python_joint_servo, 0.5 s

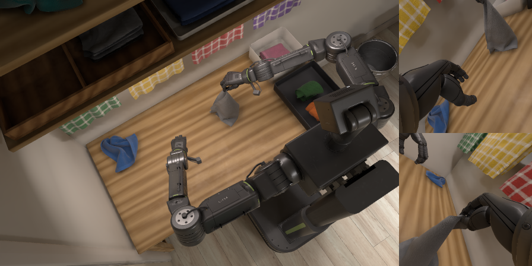R joints 83 24 -96 100 46 -34 45, 534 91 1041, 19 26 -95, 57 76 32, 0, tips 13 40 101, 19 47 106, 3 46 104, -11 41 103, -24 44 92. L joints 15 101 -45 118 92 -16 -7, 420 386 988, 9 -5 -99, -90 42 -10, 42, tips 12 -12 104, 18 -67 105, 3 -67 105, -10 -67 102, -23 -69 92. Torso joints 802. Base. Camera -59 452 2288, 36 -11 -93, -52 -85 -10
right.servo_j([1.446, 0.424, -1.681, 1.746, 0.803, -0.594, 0.782])
right.gripper.move(0.000)
right.move_thumb(0.013, 0.040, 0.101)
right.move_index(0.019, 0.047, 0.106)
right.move_middle(0.003, 0.046, 0.104)
right.move_ring(-0.011, 0.041, 0.103)
right.move_little(-0.024, 0.044, 0.092)
left.servo_j([0.267, 1.767, -0.785, 2.056, 1.597, -0.281, -0.119])
left.gripper.move(0.042)
left.move_thumb(0.012, -0.012, 0.104)
left.move_index(0.018, -0.067, 0.105)
left.move_middle(0.003, -0.067, 0.105)
left.move_ring(-0.010, -0.067, 0.102)
left.move_little(-0.023, -0.069, 0.092)
torso.move(0.802)
base.move(0.000, 0.000, 0.000)

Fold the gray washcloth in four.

right.servo_j([1.383, 0.459, -1.662, 1.829, 0.691, -0.687, 0.876])
right.move_thumb(0.017, 0.063, 0.087)
right.move_index(0.016, 0.029, 0.097)
right.move_middle(0.004, 0.039, 0.101)
right.move_little(-0.024, 0.043, 0.092)
left.servo_j([0.266, 1.768, -0.785, 2.057, 1.594, -0.281, -0.115])
left.move_index(0.018, -0.067, 0.106)
left.move_ring(-0.010, -0.068, 0.102)
left.move_little(-0.023, -0.069, 0.091)
